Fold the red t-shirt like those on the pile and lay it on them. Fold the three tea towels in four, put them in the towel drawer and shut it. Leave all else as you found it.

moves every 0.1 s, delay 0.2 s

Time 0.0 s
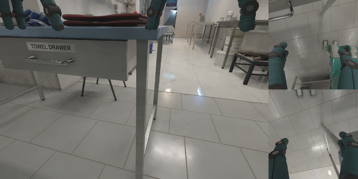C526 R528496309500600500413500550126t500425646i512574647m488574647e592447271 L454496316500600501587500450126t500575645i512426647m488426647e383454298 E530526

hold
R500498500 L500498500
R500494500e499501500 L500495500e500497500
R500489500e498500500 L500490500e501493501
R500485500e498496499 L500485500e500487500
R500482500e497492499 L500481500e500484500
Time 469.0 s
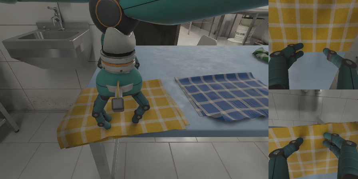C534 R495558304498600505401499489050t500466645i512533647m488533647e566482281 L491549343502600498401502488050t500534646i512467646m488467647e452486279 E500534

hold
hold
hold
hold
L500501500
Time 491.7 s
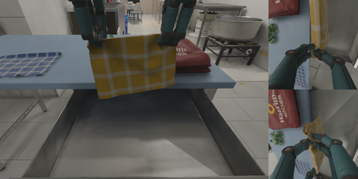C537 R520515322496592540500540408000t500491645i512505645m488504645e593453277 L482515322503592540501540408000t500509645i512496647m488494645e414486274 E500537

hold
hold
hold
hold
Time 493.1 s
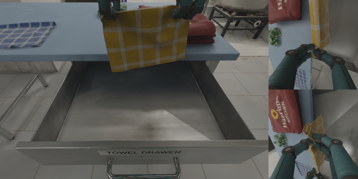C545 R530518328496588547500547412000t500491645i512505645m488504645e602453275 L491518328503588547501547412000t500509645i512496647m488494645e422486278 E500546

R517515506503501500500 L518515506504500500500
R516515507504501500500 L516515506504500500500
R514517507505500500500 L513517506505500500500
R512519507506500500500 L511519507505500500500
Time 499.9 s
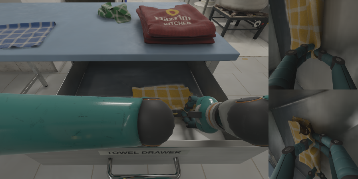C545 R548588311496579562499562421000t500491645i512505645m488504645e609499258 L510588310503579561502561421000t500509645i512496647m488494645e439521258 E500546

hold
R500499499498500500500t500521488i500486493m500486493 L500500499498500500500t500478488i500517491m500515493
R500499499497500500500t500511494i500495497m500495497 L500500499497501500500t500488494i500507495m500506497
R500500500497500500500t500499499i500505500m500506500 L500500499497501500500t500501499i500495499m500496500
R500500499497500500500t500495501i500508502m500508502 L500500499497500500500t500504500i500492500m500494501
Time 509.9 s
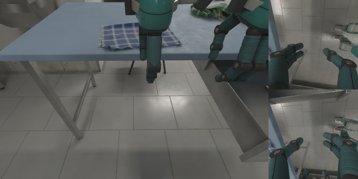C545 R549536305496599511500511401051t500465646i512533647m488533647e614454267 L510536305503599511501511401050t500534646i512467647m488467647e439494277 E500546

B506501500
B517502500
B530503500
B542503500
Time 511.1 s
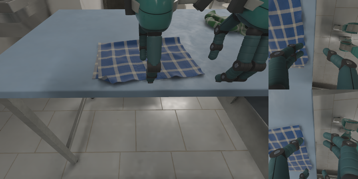C546 R549537305496599511500511401051t500465646i512533647m488533647e614454263 L510536305503599511501511401050t500534646i512467647m488467647e439494274 E500546

B524502500
B511501500
hold
hold
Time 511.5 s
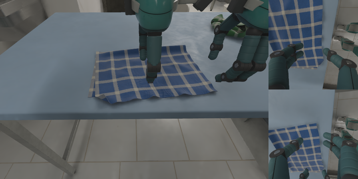C546 R549537305496599511500511401051t500465646i512533647m488533647e614454265 L510537305503599511501511401050t500534646i512467647m488467647e439494276 E500546

hold
hold
hold
hold
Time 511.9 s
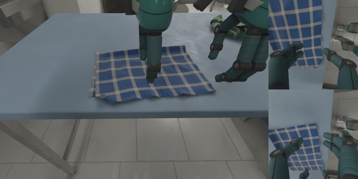C545 R549536305496599511500511401051t500465646i512533647m488533647e613454267 L510536305503599511501511401050t500534646i512467647m488467647e438494278 E500546

hold
B502500500
B511500500
B521500500
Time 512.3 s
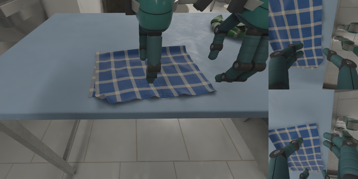C545 R549536305496599511500511401051t500465646i512533647m488533647e613454267 L510536305503599511501511401050t500534646i512467647m488467647e439494278 E500546

B525501500
B518501500
hold
hold
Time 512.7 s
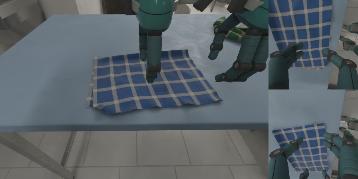C546 R549537305496599511500511401051t500465646i512533647m488533647e613454265 L510537305503599511501511401050t500534646i512467647m488467647e438494275 E500546

hold
hold
hold
hold
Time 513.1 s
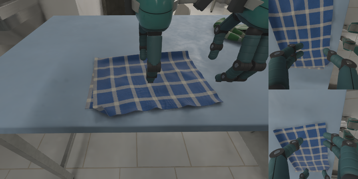C545 R549536305496599511500512401051t500465646i512533647m488533647e613454267 L510536305503599511501511401050t500534646i512467647m488467647e438494278 E500546

hold
hold
hold
R499499500500501500500 L500499502500501500500
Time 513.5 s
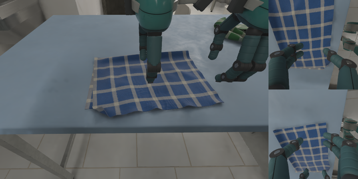C545 R549536305496599511500511401051t500465646i512533647m488533647e613454267 L510536305503599511501511401050t500534646i512467647m488467647e438494277 E500546

R497495499500506501500 L498495508500507501500
R494495497500512501500 L496496513500512501500
R492500495499515501500 L495500515499515501500
R492503494498515502500 L495502515498516501500
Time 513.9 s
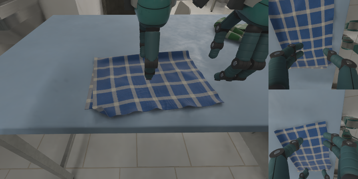C545 R548535305496599512493512401051t500465646i512533647m488533647e613454267 L510535307503599511494511401050t500534646i512467647m488467647e438493278 E500546

R493503495498516502500 L495502516498516502500
R492502495498516501500 L495502515499516502500
R490502495499515501500 L497502515499515501500
R489503496499515501500 L498503515499515501500
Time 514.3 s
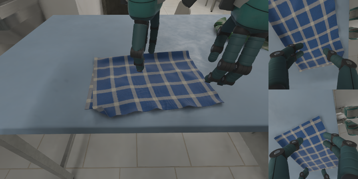C545 R544536303497599510470509405051t500465646i512533647m488533647e612455268 L507536314503600508470508405050t500534646i512467647m488467647e438489279 E500546

R489503496499516501500 L499503514499516501500
R488502496499516502500 L500502514499516501500
R488502496499515502500 L500502514499516501500
R488503496498515501500e490501506 L499502514499516501500
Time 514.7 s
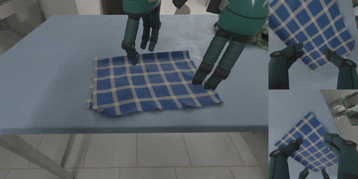C545 R539537301497600509448507415051t500465646i512533647m488533647e608457271 L507537320503600505448506414050t500534646i512467647m488467647e440486280 E500546

R487503497498516501500 L500502513499515501500
R486502498499516501500 L501502512499515501500
R486502498499515501500 L502503511499516501500
R486502498499515501500 L502502511499516500500
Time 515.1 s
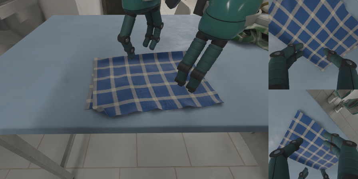C545 R533538299498600508427504432051t500465646i512533647m488533647e603459274 L507538327502600502428503431050t500534646i512467647m488467647e445483282 E500546

R485503498499516501500 L502502511499516500500
R485503499499516501500 L502502512500516501500
R485504500499516501500 L503504510500516501500
R485505501499515501500 L503505508499515500500
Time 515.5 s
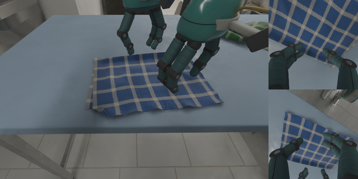C545 R527540298498600507414502449051t500465646i512533647m488533647e599461276 L507539331502600501414502448050t500534646i512467647m488467647e449481282 E500546

R484506502499515502500 L503506508499515499500
R483506502499516502500 L503507508500516499500
R483506502499516502500 L504507508500516500500
R485506502499514501500 L504506508499515500500
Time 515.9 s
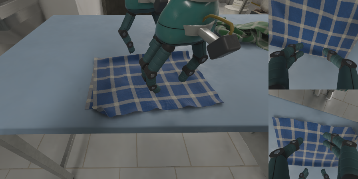C545 R520542299497600506404499470051t500465646i512533647m488533647e593465279 L509541335502600499405502470050t500534646i512467647m488467647e455479282 E500546

R491509501499508501500 L503508504500509500500
R498511500e496504501 L501511501
R500513500 L499513500
R500511500501500500500 L499512500500500500500
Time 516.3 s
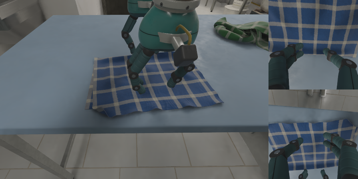C545 R515545299497600505401497487051t500465646i512533647m488533647e587468281 L510545337502600498401502487050t500534646i512467647m488467647e462479280 E500546

R500507500 L500507500
R500502500500500500500 L501502500
hold
hold
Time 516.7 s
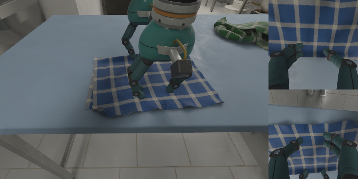C545 R515549300497600505401498487051t500465646i512533647m488533647e587470281 L510549337502600498401502487050t500534646i512467647m488467647e464481280 E500546

hold
hold
R500501500
R500501499
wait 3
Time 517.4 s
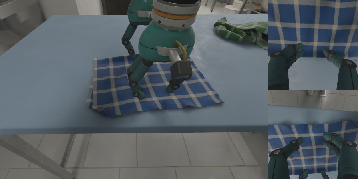C545 R515549299497600505401498487051t500465646i512533647m488533647e587470281 L510549337502600498401502487050t500534646i512467647m488467647e464481280 E500546

R501503500 L500503500
R501506500 L500507500
R501508499 L500509500
R501507499 L500507500
R501505500 L501505500
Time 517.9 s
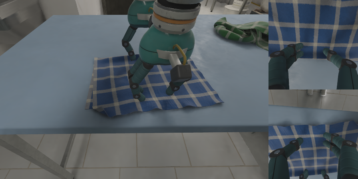C545 R515551299497600505401498487051t500465646i512533647m488533647e587471281 L510551338502600498401502487050t500534646i512467647m488467647e465481279 E500546

R501504500 L501504500
R500503500 L500503500
R500503500 L499503500
hold
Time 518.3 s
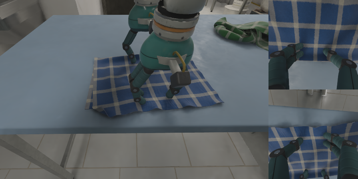C545 R516553299497600505401498487051t500465646i512533647m488533647e587473280 L510553338502600498401502487050t500534646i512467647m488467647e466482278 E500546

Rt500501500
Lt500501500
hold
Rt500504500i500496500m500496500 Lt500496500i500504500m500504500
Rt500505500i500495500m500495500 Lt500495500i500505500m500505500
Rt500505500m500495500 Li500505500m500505500
Rt500505500i500495500m500495500 Lt500495500i500505500m500505500
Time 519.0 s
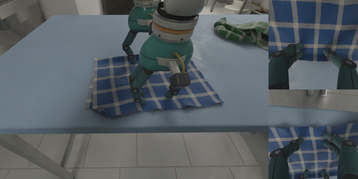C545 R516554299497600505401498487046t500468645i512531647m488531647e587473280 L510553338502600499401502487045t500532645i512469647m488469647e466482278 E500546

Rt500505500i500495500m500495500 Lt500495500i500505500m500505500
Rt500505500i500495500m500495500 Lt500495500i500505500m500505500
Rt500505500i500495500m500495500 Lt500495500i500505500m500505500
Rt500505500i500495500m500495500 Lt500495500i500505500m500505500
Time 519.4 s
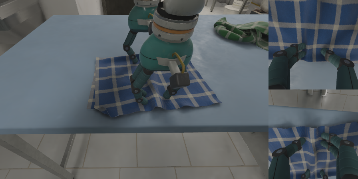C545 R516554299497600505401498487037t500472645i512527647m488526647e587473280 L510553338502600499401502487036t500527645i512474647m488474647e466482278 E500546

Rt500505500i500495500m500495500 Lt500495500i500505500m500505500
Rt500505500i500495500m500495500 Lt500495500i500505500m500505500
Rt500505500i500495500m500495500 Lt500495500i500505500m500505500
Rt500505500i500495500m500495500 Lt500495500i500505500m500505500
